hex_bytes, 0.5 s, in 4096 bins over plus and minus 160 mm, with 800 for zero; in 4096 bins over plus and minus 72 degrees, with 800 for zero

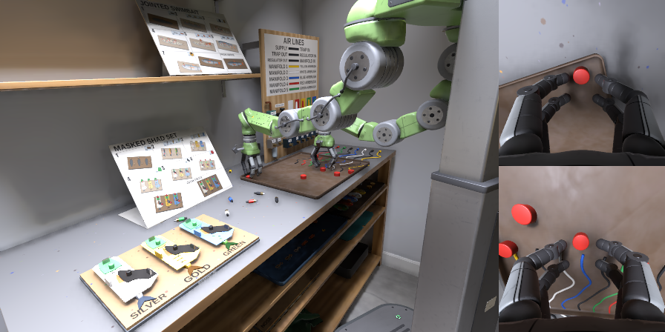R 340 408 1285, 0 100 0, -85 0 53, 43, tips 18 -30 146, 18 29 147, -18 30 146, -18 -29 147. L -12 408 1220, 0 100 -1, -47 1 89, 36, tips 18 26 146, 18 -26 146, -18 -26 146, -18 26 146. Base. Camera 439, -2 29 96, 100 6 0

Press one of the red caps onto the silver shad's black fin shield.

8017FD852800800800B5E80080D81180080A8098008068118007EC8098067FC859800800800BFE80080B80D8007ED80E8007E180E80081380E800800800
